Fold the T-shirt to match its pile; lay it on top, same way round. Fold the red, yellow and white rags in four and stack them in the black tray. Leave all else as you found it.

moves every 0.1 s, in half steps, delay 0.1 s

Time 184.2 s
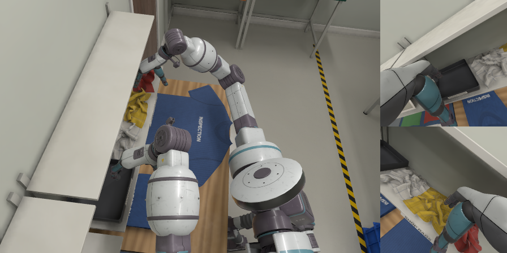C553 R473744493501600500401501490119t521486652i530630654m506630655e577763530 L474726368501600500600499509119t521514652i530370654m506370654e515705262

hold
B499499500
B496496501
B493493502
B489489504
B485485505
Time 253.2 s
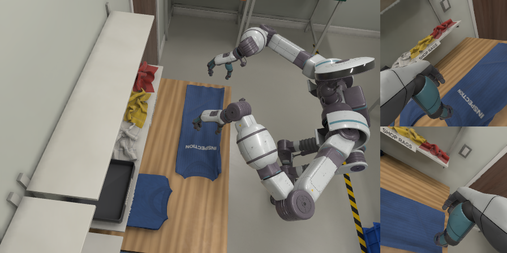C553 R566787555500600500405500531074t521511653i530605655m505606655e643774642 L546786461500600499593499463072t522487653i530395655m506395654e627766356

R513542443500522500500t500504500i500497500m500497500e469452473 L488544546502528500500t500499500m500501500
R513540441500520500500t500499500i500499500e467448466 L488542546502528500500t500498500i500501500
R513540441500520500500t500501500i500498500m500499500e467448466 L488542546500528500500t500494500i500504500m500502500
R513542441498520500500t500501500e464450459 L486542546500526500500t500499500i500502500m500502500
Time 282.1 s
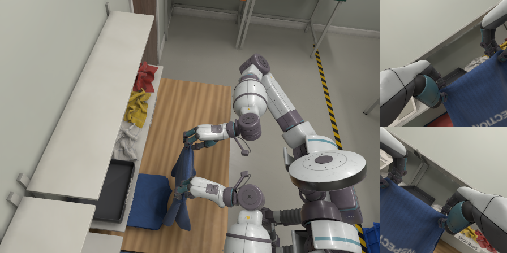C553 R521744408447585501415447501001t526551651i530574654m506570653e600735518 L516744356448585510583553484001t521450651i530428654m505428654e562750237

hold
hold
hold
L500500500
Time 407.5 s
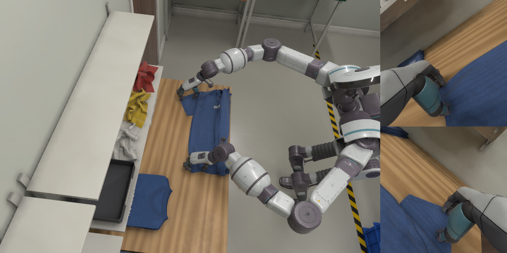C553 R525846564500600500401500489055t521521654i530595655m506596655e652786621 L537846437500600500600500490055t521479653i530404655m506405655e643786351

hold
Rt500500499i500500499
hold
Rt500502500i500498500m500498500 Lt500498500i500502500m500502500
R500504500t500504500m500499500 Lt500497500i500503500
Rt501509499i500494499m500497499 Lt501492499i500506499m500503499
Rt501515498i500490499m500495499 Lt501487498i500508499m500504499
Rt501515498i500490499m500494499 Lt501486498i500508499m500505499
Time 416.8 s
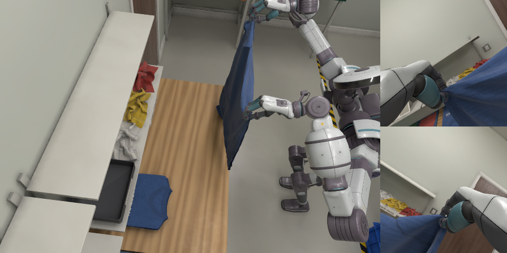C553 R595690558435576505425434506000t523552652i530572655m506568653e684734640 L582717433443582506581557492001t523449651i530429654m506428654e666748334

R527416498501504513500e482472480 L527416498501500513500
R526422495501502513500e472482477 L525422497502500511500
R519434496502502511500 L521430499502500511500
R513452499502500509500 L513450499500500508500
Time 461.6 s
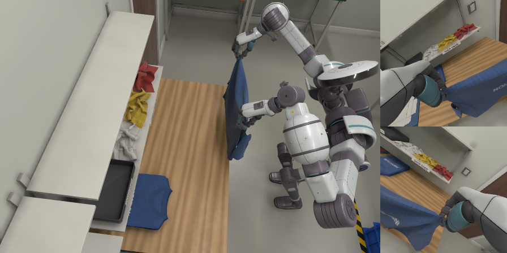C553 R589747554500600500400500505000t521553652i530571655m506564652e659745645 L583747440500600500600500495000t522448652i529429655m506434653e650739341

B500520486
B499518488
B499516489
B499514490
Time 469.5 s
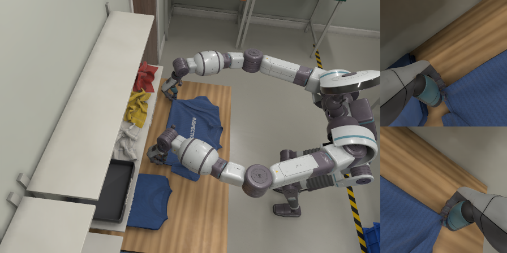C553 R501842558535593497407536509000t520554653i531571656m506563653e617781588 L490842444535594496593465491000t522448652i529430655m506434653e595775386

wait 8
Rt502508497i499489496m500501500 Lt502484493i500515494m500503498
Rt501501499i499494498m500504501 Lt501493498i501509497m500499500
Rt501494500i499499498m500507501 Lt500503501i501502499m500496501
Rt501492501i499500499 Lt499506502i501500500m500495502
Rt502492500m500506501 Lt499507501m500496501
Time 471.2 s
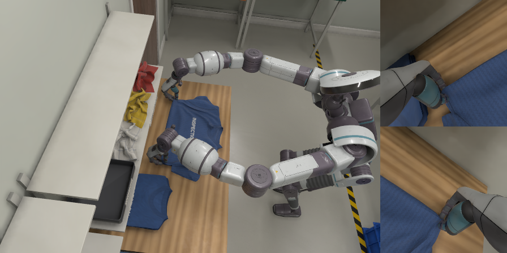C553 R501842558535593497407536509008t521543653i530571655m506572655e617781588 L490842444535594496593465490008t521457653i530428654m506428654e595775386

Rt500501500i501500500
Rt500497500i500502500m500503500 Lt500502500i500498500m500497500
hold
Lt500502500m500498500
Rt500499500m500500501 Lm500501500
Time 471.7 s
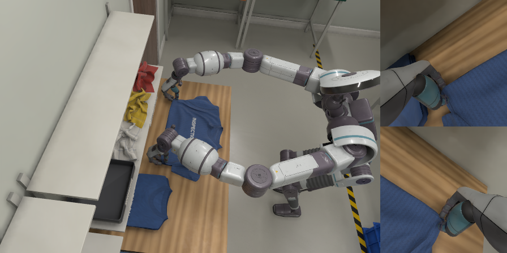C553 R501842558535593497407536509013t521541653i530574655m506575654e617781588 L490842444535594496593465490013t521459653i530425654m506425654e595775386

Rt500498500i500503500m500503500 Lt500503500i500497500m500498500
R498498500t500498500 L498498500
hold
Rm500499500 Lt501500500i499500500
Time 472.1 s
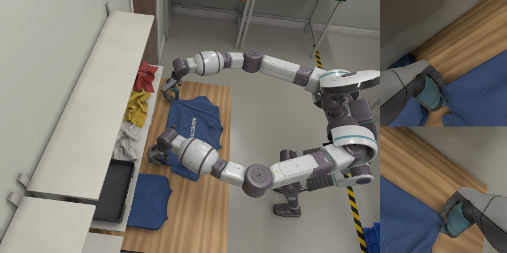C553 R501842558535593497407536509019t521538653i530578655m506578655e617781587 L490842444535594496593465490019t521462653i530422654m506422654e595775386

Rt500497500i500503500m500502500 Lt501503500i500497500m500497500
hold
Ri500502500
Rt501500500i500499500 Lt500501500i499500500
Rt500497500i500502500m500503500 Lt500502500i500498500m500498500
R498498500 L498498502
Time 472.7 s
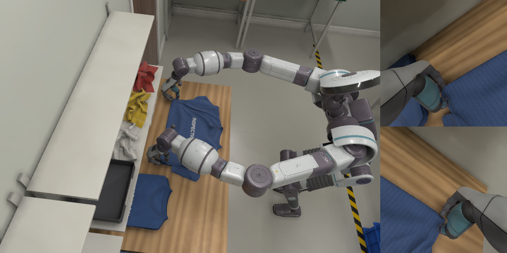C553 R501842558535593497407536509024t521536653i530580655m506581654e617781587 L490842444535594496593465490025t522465653i530420654m506419654e595775386

Lt500502500m500498500
Rt501500500m500499500 Lm501500500
Rt500498500i500503500m500503500 Lt500503500i500497500m500497500
R500498500
Rm500503500
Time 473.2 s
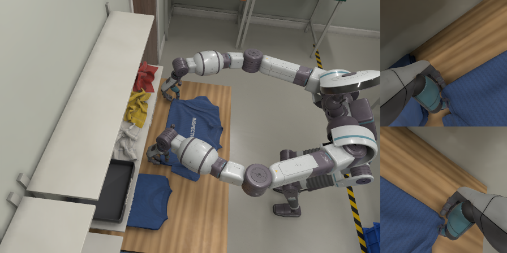C553 R501841558535593497407536509030t521533653i530584655m506584655e617781587 L490841444535594496593465490031t521467653i530416654m506416654e594775387

Ri500499500m500499500 Li499500500m500499500
Rt500497500i500503500m500502500 L500498500t500503500i500497500m500497500
Rt501500500i500499500m500499500 Lt500501500i500500501m501500500
R498494500t500497500i500503500m500503500 L498494500t500503500i500497500m500497500
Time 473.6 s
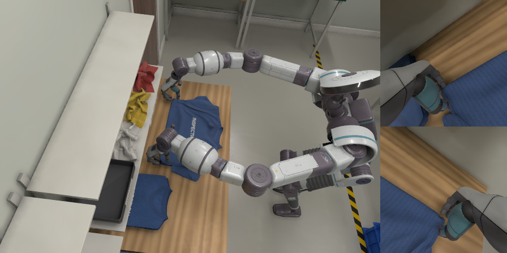C553 R501841558535593497407536509035t521530653i530586655m506586655e617781587 L490841444535594496593465490036t521470653i530414655m506413654e594774387

R498488502t501500500i500501500m500501500 L498490500t501500500i500501500m500501500
R496478499499500504500t500496500i500504500m500504500e503484507 L498478502501500504500t500504500i500497499m500497500
R498466500500500508500t500499500i500501500m500501500 L498466502501500506500t500501500i500499500m500499500
R500456500502500509500t500497500i500503500m500503500 L498456500500500508500t500503500i500496500m500496500e505476485
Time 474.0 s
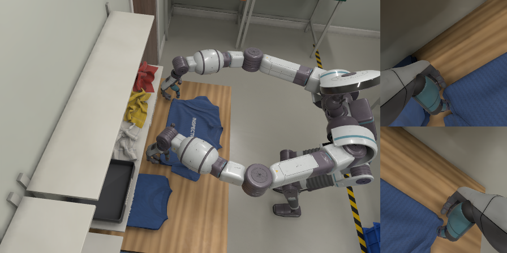C553 R500838558534594497406534509039t521528653i530588655m506588655e617779587 L489838444533594497594466490039t521472653i530413654m506412655e595773386

R502460502502500511500t500495500i500505500m500505500 L502458500502500511500t500505500i500495500m500495500e505476479
R500472500 L502470500i500495500
R500490500t500496500
L498500502
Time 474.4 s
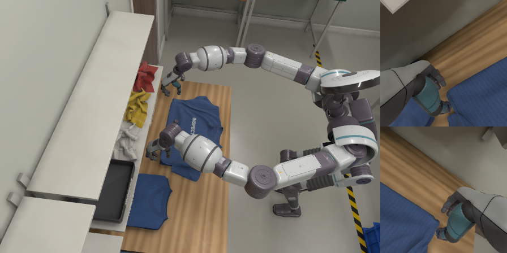C553 R500830558528596498404528509049t521524653i530593655m506593655e619776592 L489830444528596497595472490049t521477653i530407655m506407655e596769382

hold
R500500500t500501500 Li500501500
R504490499499496506500t500499500i500501500m500501500 L509488504501504504500t500501500i500499500m500499500
R507478495499490512500t501500500i500499500m500499500 L518474510502510509500t501500500i500501500m500501500
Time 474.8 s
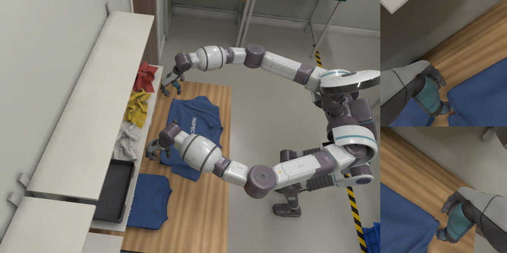C553 R500830558527596498404527508050t521523653i530593655m506593655e620776593 L489830445527596497596473489050t521477653i530407655m506407655e596769381

R513472495501484515500t500498500i500501500m500501500 L531462519502516511500t500501500i500499500m500499500
R516470493500480518500t500499500i500500499m501500500 L541458530504522511500
R518474494500474518500t500498500i500502500m500502500 L547462537504526511500t500502500i500498500m500498500
R518476494500470518500t499500500i500501500m500501500 L552464540504530511500t500501500i500499500m500499500e519488461
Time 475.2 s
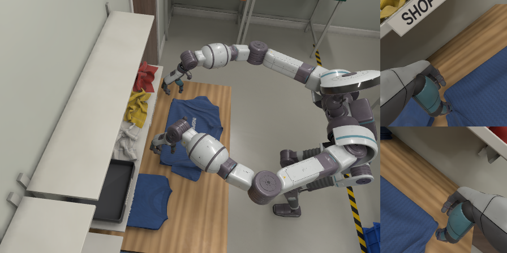C553 R503824557514599501401514493052t521522653i530594654m506594655e626776602 L497822450518598495595482474052t521478653i530406655m506406655e600767373

R519476490498468516500t500498500i500502500m500502500 L558466544504532511500t500502500i500498500m500499500e519488463
R519478490498466516500t500499500i499500500m500500499 L559470546504534509500t500501500i500499500e517494469
R516482491499466512500t500498500i500501500m500501500 L559476546505534505500t500501500i500499500m500499500
R512484492498468508500t500499500i500501500m500501500 L557480546505532503500t500501500i500499500m500499500
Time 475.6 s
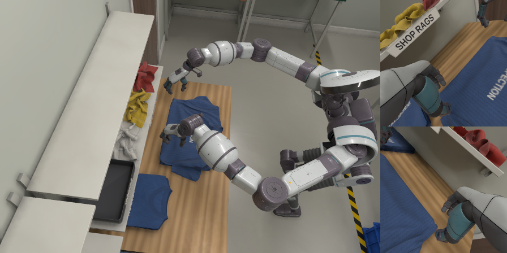C553 R506819555502600503405503469054t521521653i529595654m506595654e632778609 L509814461508599494586490451054t521479653i530405655m506405655e604765366

R508486492499470504500 L554486543504530501500
R506486491500472502500 L550490542502528500500
R504486491500472500500 L550490544502528500500
R504490493500472500500 L552490544502528498500e500500500
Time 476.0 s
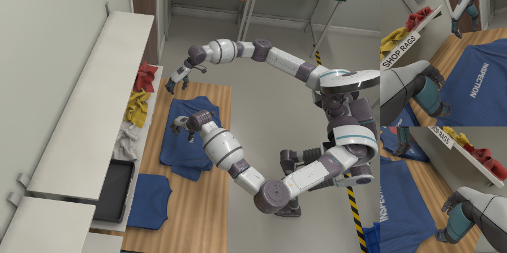C553 R507816553498600503414500449056t521520653i530596654m506596654e632779609 L520812470505600494574493433056t521480653i530404655m506404655e604766365

R504488493500472500500e493494494 L552490544502528498500e499496506
R506488491502472500500 L552490544502528500500e497500505
R505486489502472500500 L552492544502528500500e493504511
R505488489500472500500 L553494547502530498500e493506513
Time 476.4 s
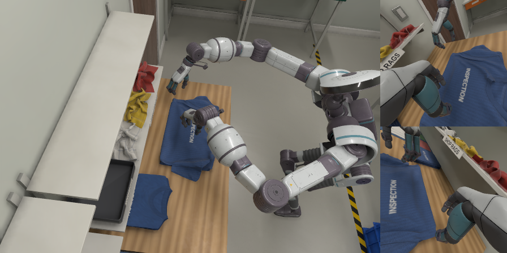C553 R508813551497600504427500432056t521520653i530596654m506596654e631778608 L531809480503600495558494419056t521480653i530404655m506404655e604766366

R504490491500472500500 L555494549502530498500e493506513
R502490490500470500500 L555494549502528498500e493506513
R503492488502470500500 L557494550502528498500e489506520
R503490488502470502500 L557494550502530498500e489506522
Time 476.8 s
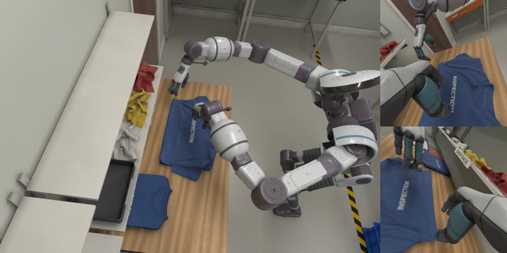C553 R509811548495600503444500417056t521520653i530596654m506596654e628778604 L543808491502600496539495408056t521480653i530404655m506404655e602767369

R502492490500472502500 L557496550504530501500e489506522
R502494490500470500500 L558496552504530501500
R503496488502470500500 L558496554502530498500
R501496488502470500500 L560498554502532498500
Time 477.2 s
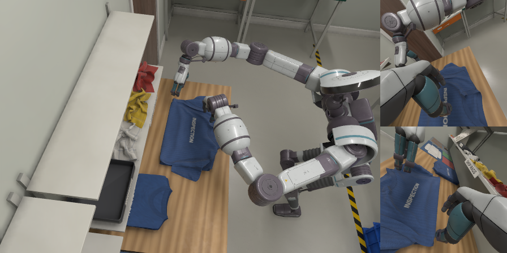C553 R510810546493600502464499407056t521520653i530596654m506596654e624778599 L555807502500600497517497402056t521480653i530404655m506404655e599769375

R500496490502472500500 L556500552504530499500
R500496490502474500500 L549500546502526498500e486504534
R500498492500480500500 L541500538502520498500
R499500494500486500500 L531498527502514500500
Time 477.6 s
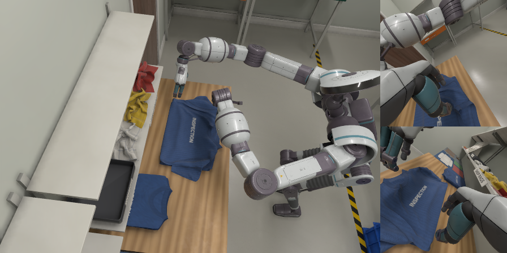C553 R510809544492600501483499401056t521520653i530596654m506596654e620777593 L566807513500600499497499400056t521480653i530404655m506404655e596770382

R499502496500492500500 L517500516502508500500
R500500498
hold
hold
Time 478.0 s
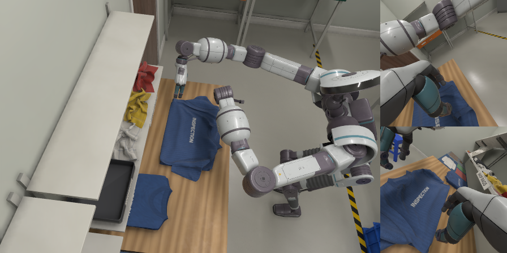C553 R510809543492600500486499401056t521520653i530596654m506596654e619777592 L568807515500600500494500400056t521480653i530404655m506404655e596771383

R500502500 L500502500
R497512497502500502500 L499514504500502500500
R491526494 L498528508498506500500
R486540489499502504500 L497546514498508500500
R483550486499502506500e500522498 L494560517500508500500e496528518
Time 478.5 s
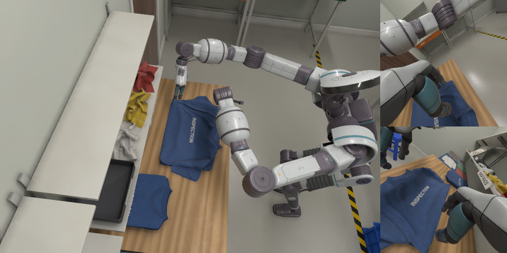C553 R509812543490600501486500401056t521520653i530596654m506596654e619778592 L568809516500600500492500400056t521480653i530404655m506404655e595773384

R483560484501502506500e501524496 L494570519500510500500e496534518
R483562484501504506500e499528494 L496570520500510500500e495536521
R483562484 L496568518500508500500e498538518
R485558486501502504500 L496564516502506500500e499534514
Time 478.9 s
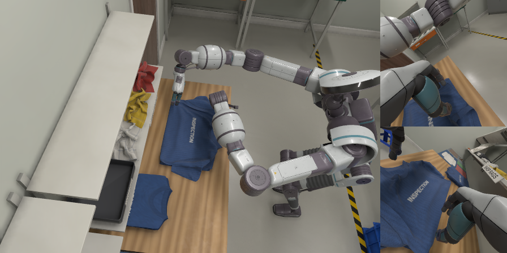C553 R505824539487599501484499401056t521520653i530596654m506596654e619784590 L567824519500600500485500401056t521480653i530404655m506404655e594780389

R490550492 L497556512502504500500
R493546496 L497548505500502500500
R495540497500500502500 L499542504
R495536497 L499538504
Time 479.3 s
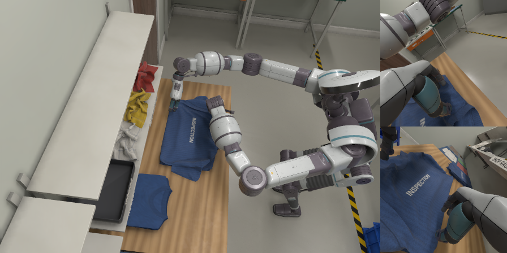C553 R502835537485599502483499401056t521520653i530596654m506596654e618789588 L566836522500600500482500402056t521480653i530404655m506404655e594787391

R496532499 L500530502
R498526500 L500522500
R498516500 L500514500
R498508500 L500510500
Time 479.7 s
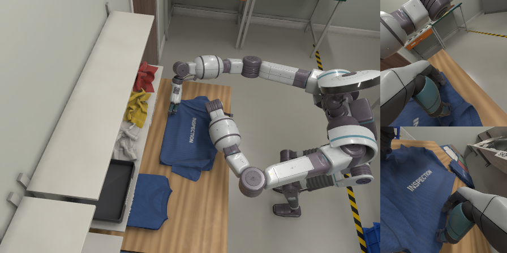C553 R502842537485599502483499401056t521520653i530596654m506596654e618793586 L566843522500600500481500402056t521480653i530404655m506404655e595791392

R500504500
hold
hold
hold
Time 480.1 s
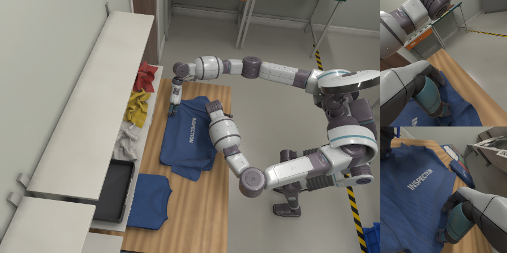C553 R501844537484599502483499401056t521520653i530596654m506596654e618794586 L566844522500600500482500402056t521480653i530404655m506404655e595792392

R500508498 L500506500e500498498
R500514500 L500512500e500498500
L500510500
hold
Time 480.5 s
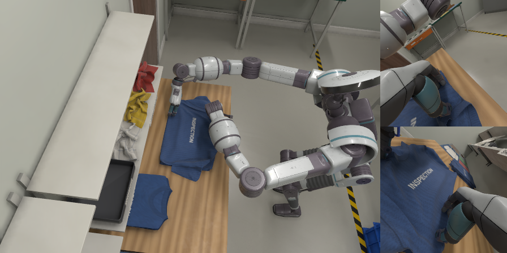C553 R501845537484599502483499401056t521520653i530596654m506596654e618794586 L566845523500600500482500402056t521480653i530404654m506404654e595791392

hold
L498506500i500501500
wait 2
Ri500499500 Lt500499500
R498504500
R498506500
R500506500
